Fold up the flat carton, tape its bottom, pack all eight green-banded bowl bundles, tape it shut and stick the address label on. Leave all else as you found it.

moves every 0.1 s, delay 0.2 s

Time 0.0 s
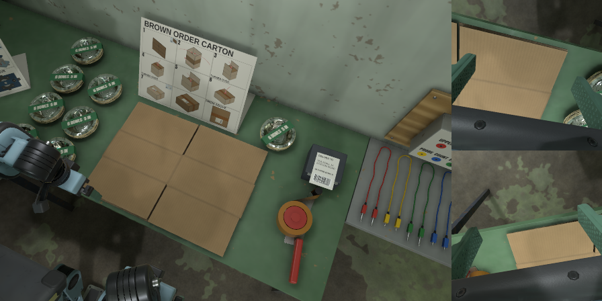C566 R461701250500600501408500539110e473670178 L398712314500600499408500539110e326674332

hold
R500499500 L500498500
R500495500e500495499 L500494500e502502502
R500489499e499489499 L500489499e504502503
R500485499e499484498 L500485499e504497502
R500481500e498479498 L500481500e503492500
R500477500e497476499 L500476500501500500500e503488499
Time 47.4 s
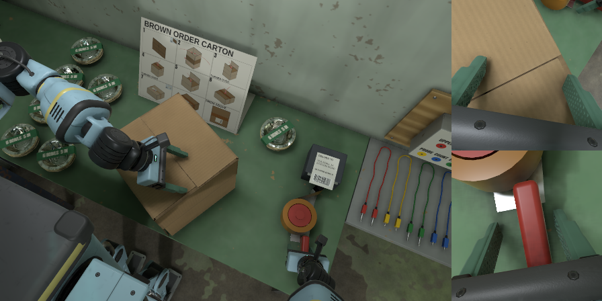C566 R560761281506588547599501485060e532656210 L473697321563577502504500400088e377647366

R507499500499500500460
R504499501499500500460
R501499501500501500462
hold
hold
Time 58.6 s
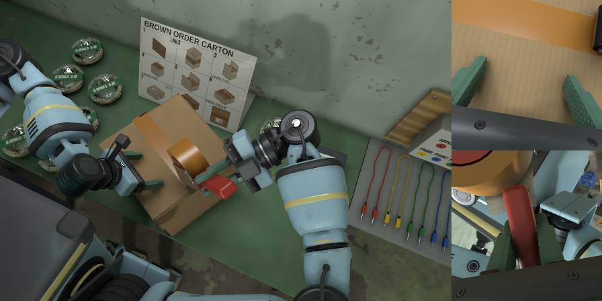C566 R492651294413535467549565441022e537637234 L450697324544582537564500423088e380643365

R520513476506500505500
R518516479506500505500
R514517484507499506500
R510518489509500508500
R505517496510500508500
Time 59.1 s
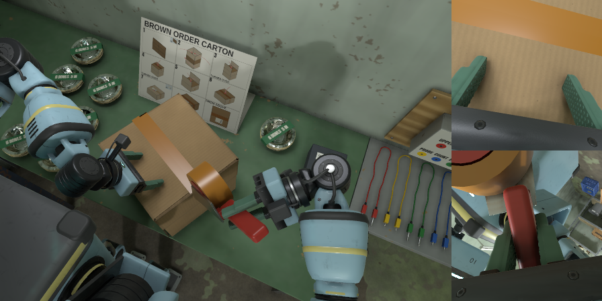C566 R503659280409530471541576449022e536647221 L450697324544582537564500423088e380643365

R501515500510500508500
R499513502507500506500
R498511503507500506500
R498506503
R498501503
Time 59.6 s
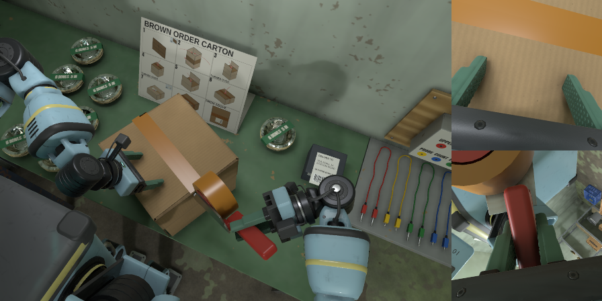C566 R505668278407525474534584458022e535649219 L450697324544582537565500424088e380643365

R498499503505500504500
hold
hold
R498504502
R499511502
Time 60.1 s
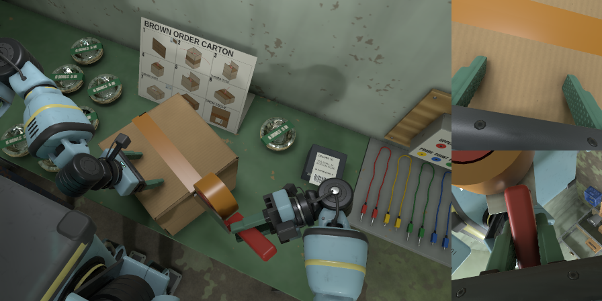C566 R505669278406524474533585459022e535650218 L450697324544582538565500424088e380643365

R499513502
R498511503503500502500
R496503505499500499500
R493493508495499495500
R491486511491499492500
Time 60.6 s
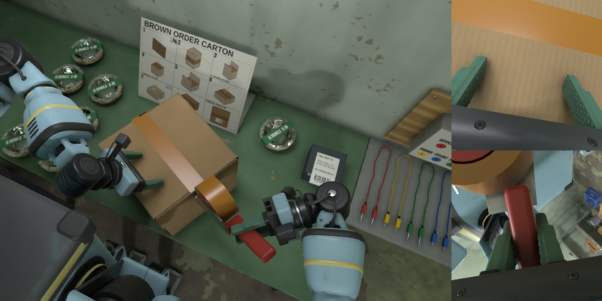C566 R505675278406524474533585459022e535650219 L450697324544582538565500424088e380643365

R490484514488500490500
R488485516487500490500
R487485517489500491500
R488487515491500493500
R491491512493500495500
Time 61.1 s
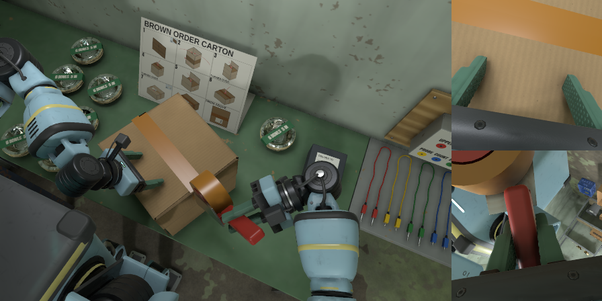C566 R499668284412534467547568444022e537645227 L450697324544582537565500424088e380643365

R495495507
R499498503500500500500
hold
hold
R508503492507500506500
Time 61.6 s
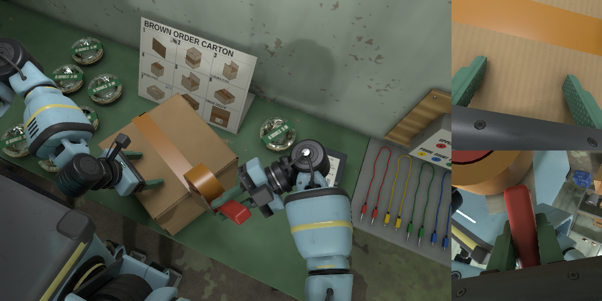C566 R496665288414537464552559438022e537642232 L450697324544582537565500424088e380643365

R515506483512500511500
R517510480514501512500
R514512483515501512500
R509512489513500511500
R505511495510500509500
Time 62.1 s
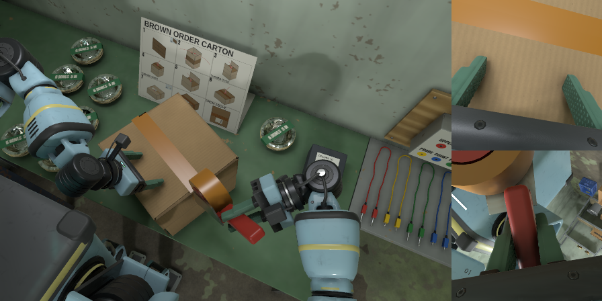C566 R502669281409529471540577451022e536648222 L450697324544582537565500424088e380643365

R500508501
R497505505
R493499509501499500500
R490493513497499497500
R488488516495499495500
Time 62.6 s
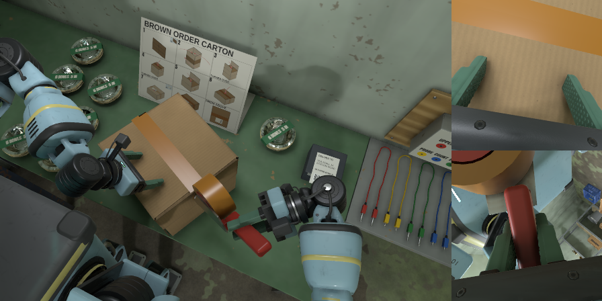C566 R503673280408527472538580453022e536649221 L450697324544582537565500424088e380643365

R487487516494500494500e503487516
R487486516493500494500
R487486515493500494500
R490489512494500495500
R493492509495500496500
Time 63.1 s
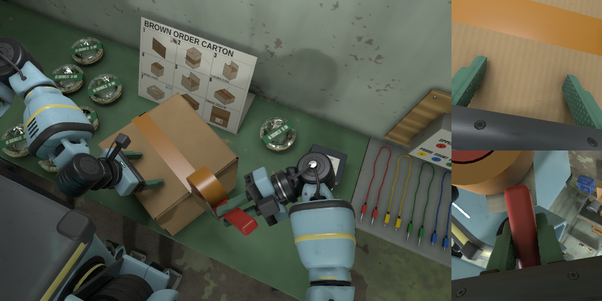C566 R497667287413536466549564441022e537643229 L450697324544582537565500424088e380643365

R496495506
hold
hold
R509506487506500504500
R517514474511501507500
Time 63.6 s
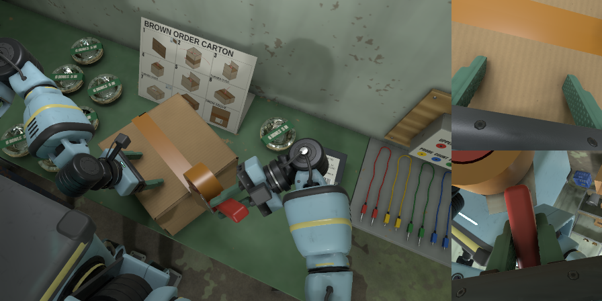C566 R495665289414538465552558437022e537641232 L450697324544582537565500424088e380643365

R522518466512503508500
R520516468511502507500 L500507500
R514511479508501505500 L499504501
R508506490505501502500 L498501503
R505503495504500501500 L497497505
